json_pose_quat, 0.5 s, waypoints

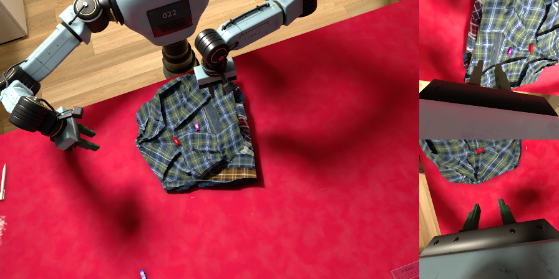R 435 -340 209, 5 40 -92, 99 6 9, 40. L 405 57 190, 1 0 -100, -8 -100 0, 26. Camera 991 -78 1108, -43 6 -90, 32 94 -9
{"right": {"position": [0.435, -0.340, 0.209], "rotation": [0.116, -0.663, -0.720, -0.168], "gripper": 0.040}, "left": {"position": [0.405, 0.057, 0.190], "rotation": [0.001, -0.999, 0.038, -0.007], "gripper": 0.026}}

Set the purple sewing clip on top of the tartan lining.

{"right": {"rotation": [0.120, -0.664, -0.718, -0.171]}, "left": {"position": [0.409, 0.100, 0.222], "rotation": [-0.001, -0.999, 0.040, -0.007]}}
